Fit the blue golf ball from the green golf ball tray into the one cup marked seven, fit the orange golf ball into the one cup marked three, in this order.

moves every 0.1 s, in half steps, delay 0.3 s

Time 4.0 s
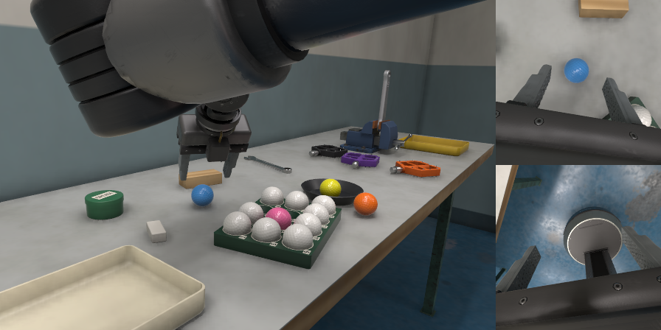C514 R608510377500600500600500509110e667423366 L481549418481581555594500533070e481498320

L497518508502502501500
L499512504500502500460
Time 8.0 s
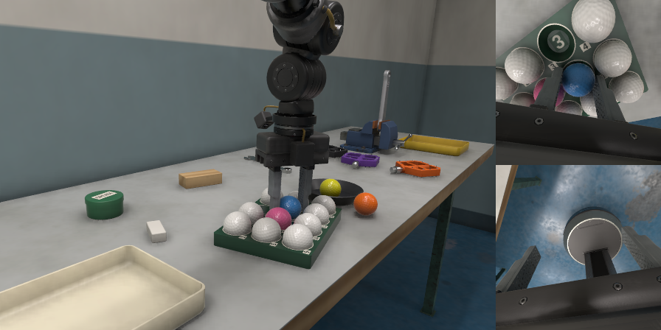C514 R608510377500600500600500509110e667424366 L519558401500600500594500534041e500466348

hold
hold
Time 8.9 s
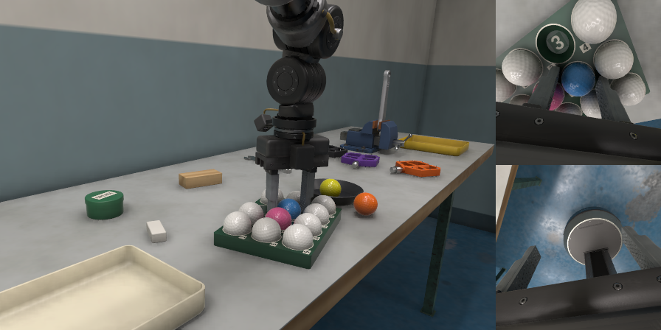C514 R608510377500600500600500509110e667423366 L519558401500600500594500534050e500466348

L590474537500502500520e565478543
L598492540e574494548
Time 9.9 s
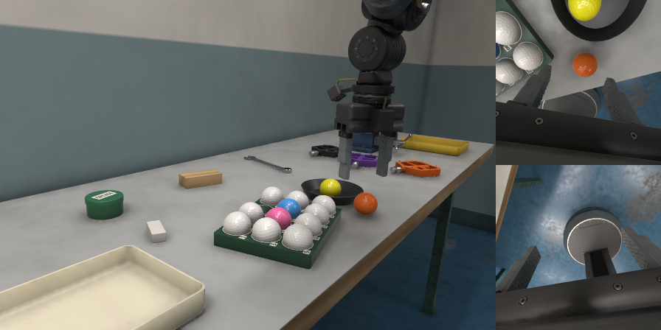C514 R608510377500600500600500509110e667423366 L555545416500600500594500534070e530458364

hold
L500502500
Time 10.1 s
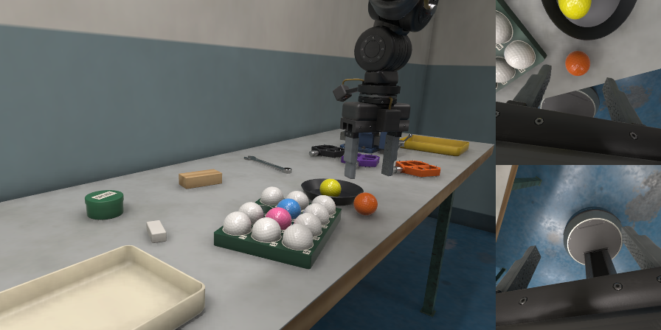C514 R608510377500600500600500509110e667423366 L556545417500600500594500534070e530458364

L500512500
L501526498
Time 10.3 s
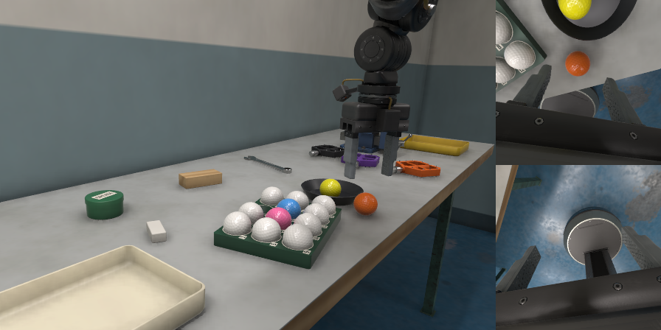C514 R608510377500600500600500509110e667423366 L556545417500600500594500534070e530458364

L501542498500502500500
L500548500
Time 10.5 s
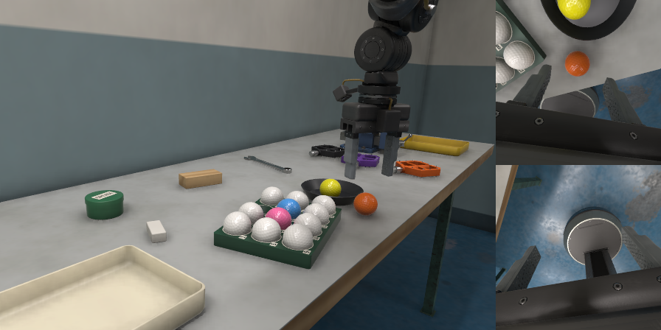C514 R608510377500600500600500509110e667423366 L556546417500600500594500534070e530458364

L501546498
L501536498500502500500
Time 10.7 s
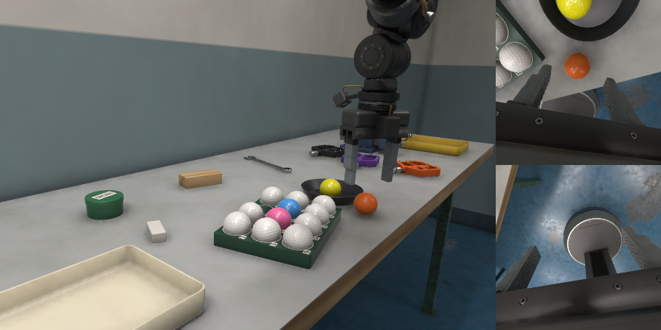C514 R608510377500600500600500509110e667423366 L557549417500600500594500534070e530460365

L500526500
L500516500501500498460
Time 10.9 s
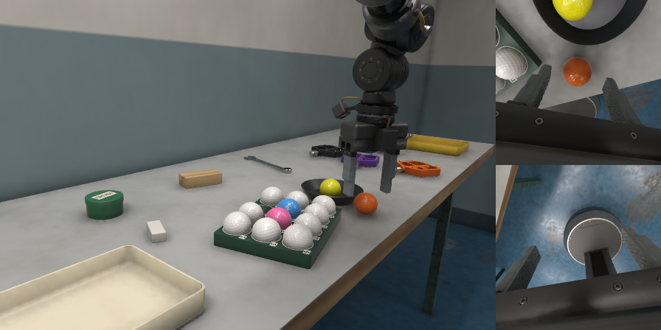C514 R608510377500600500600500509110e667423366 L557555417500600500594500533070e531464365

L500506497500498500500
L498500499500496500500
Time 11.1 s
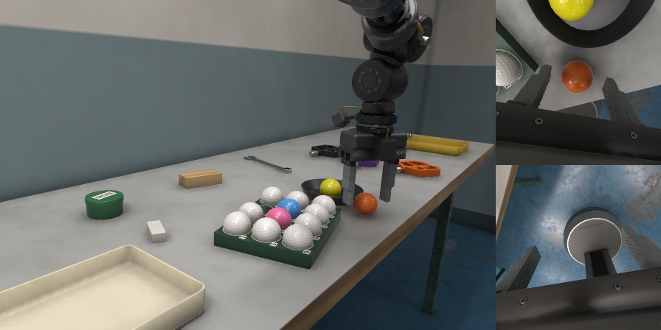C514 R608510377500600500600500509110e667423366 L557558417500600500595500532070e531466366

hold
hold
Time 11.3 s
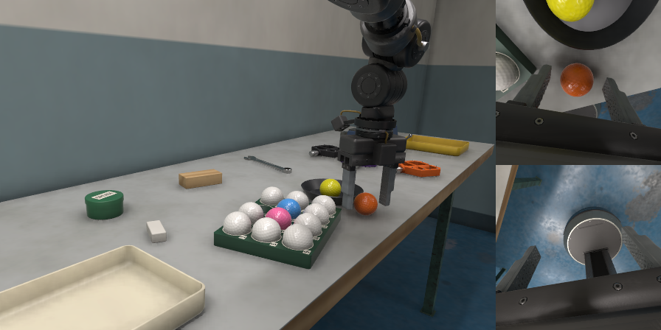C514 R608510377500600500600500509110e667423366 L557560417501600500595499532070e531468366

hold
hold
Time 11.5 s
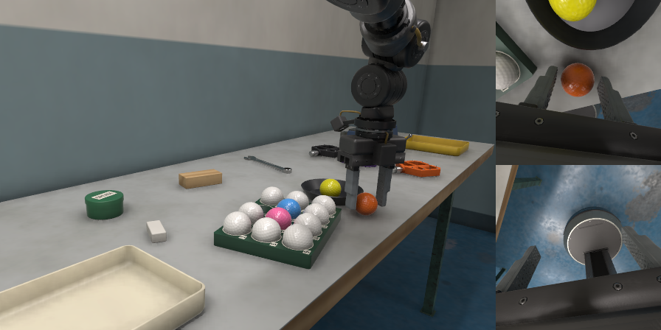C514 R608510377500600500600500509110e667423366 L556560417500600500594500534048e531468366

hold
hold
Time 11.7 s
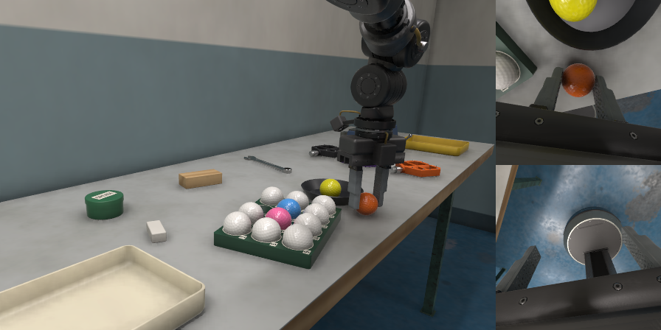C514 R608510377500600500600500509110e667423366 L557560417501600500594500534041e531468366

L501484498
L498462499
L491436498e489452491
L476422494
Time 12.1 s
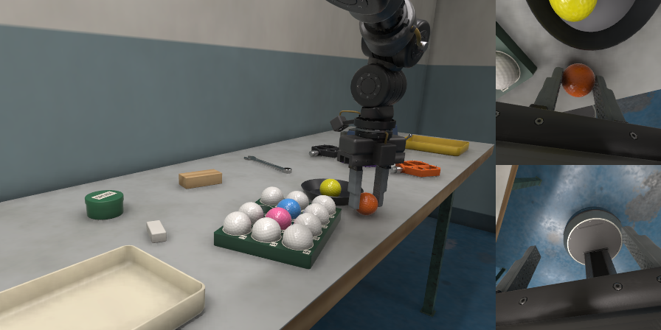C514 R608510377500600500600500509110e667423366 L557560416500600500594500534041e531468366

L444436487
L414462481
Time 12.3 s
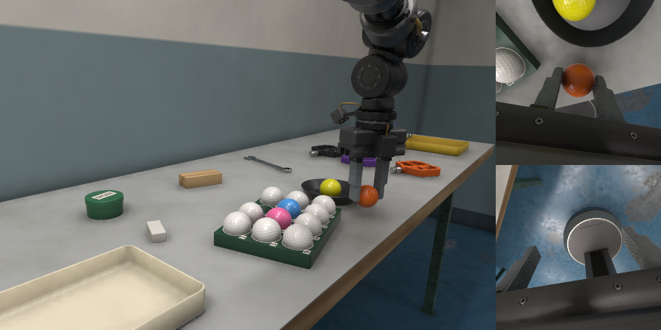C514 R608510377500600500600500509110e667423366 L556555416501600500594499534041e530466365

L396486477
L395496479
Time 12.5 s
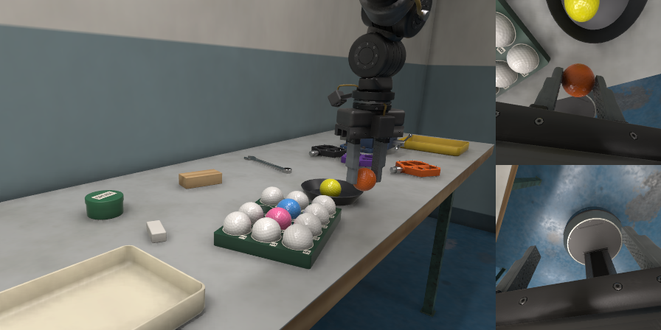C514 R608510377500600500600500509110e667423366 L553546416500600500594499534041e528459364

L396502477e441494465
L398502479500498503500e449492465
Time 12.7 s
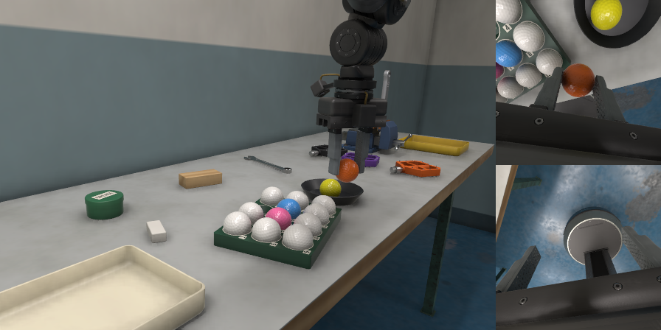C514 R608510377500600500600500509110e667423366 L542543413501600500594499534041e521457360

L406500480
L419500483
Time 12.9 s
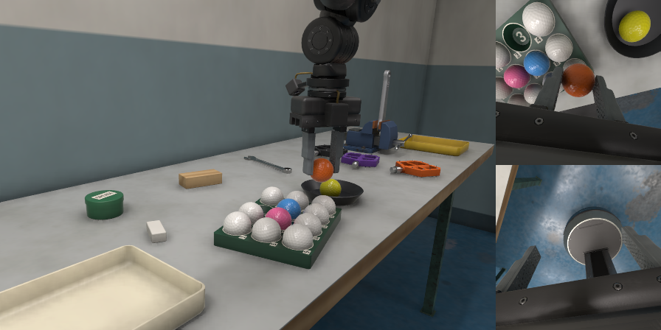C514 R607510377500600500600500509110e667423366 L531543411501600500594499534041e514456356

L441500487
L462500493
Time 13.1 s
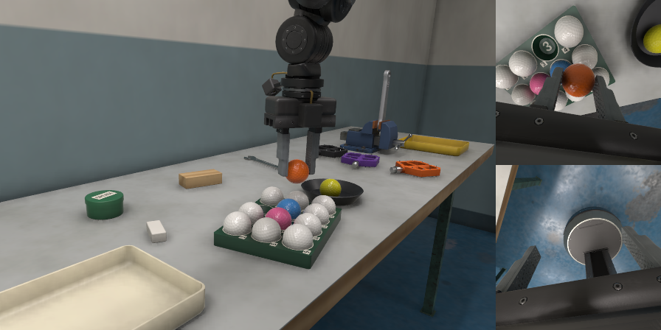C514 R608510377500600500600500509110e667423366 L520543409500600500594500535041e508456352

L482500497
hold
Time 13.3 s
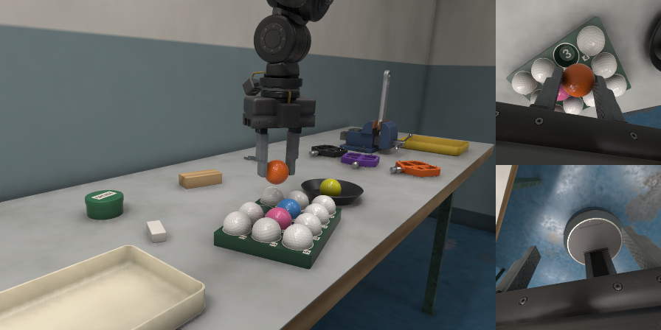C514 R608510377500600500600500509110e667423366 L512543407500600500594500535041e504456349

hold
hold
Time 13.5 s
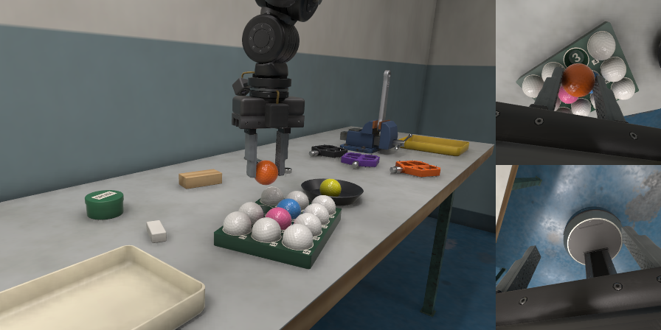C514 R607510377500600500600500509110e667423366 L508543406500600500594500535041e502456348

L500514500
L500528500
L500542500500502500500
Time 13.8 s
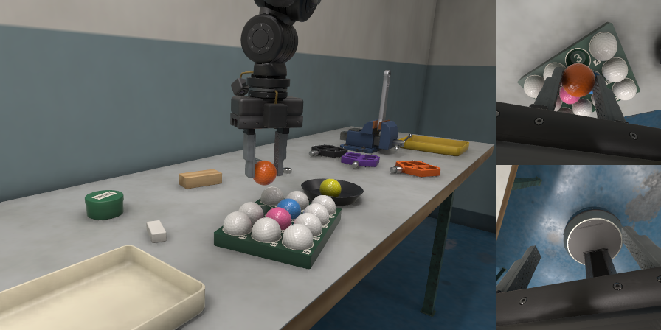C514 R608510377500600500600500509110e667423366 L508543406500600500594500535041e502456348

L502548501
L500546500
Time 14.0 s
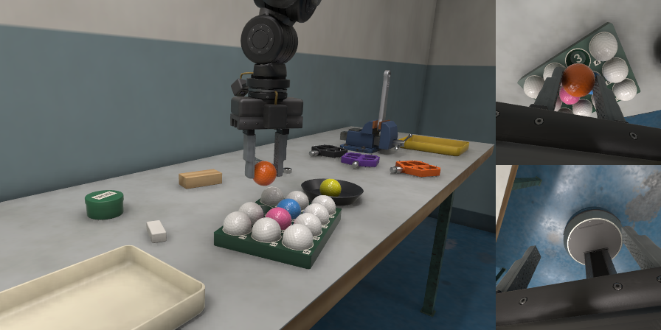C514 R608510377500600500600500509110e667423366 L508545406500600500594500535041e502457348

L500536500
L500522500
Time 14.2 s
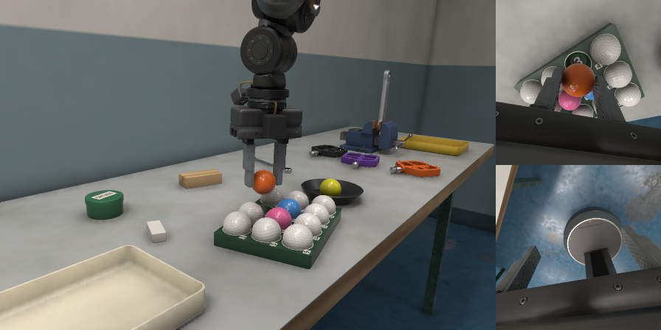C514 R608510377500600500600500509110e667423366 L508549406500600500594500534041e502460349

L501514498
L502506501
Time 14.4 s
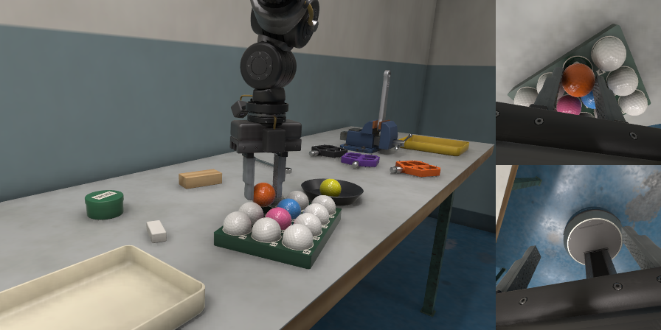C514 R608510377500600500600500509110e667423366 L508554406500600500594500534041e502463349

L500504500500500500514
L501502498500500500509
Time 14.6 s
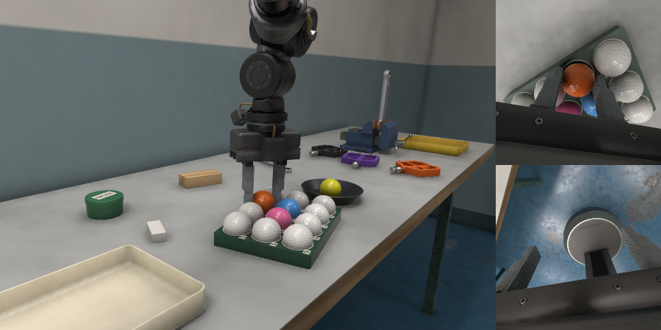C514 R608510377500600500600500509110e667423366 L508557406500600500594500534041e502465350

hold
hold
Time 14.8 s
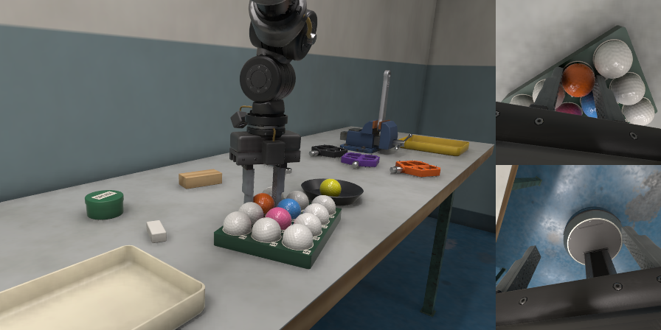C514 R608510377500600500600500509110e667423366 L508558406500600500594500534041e502465350

hold
hold
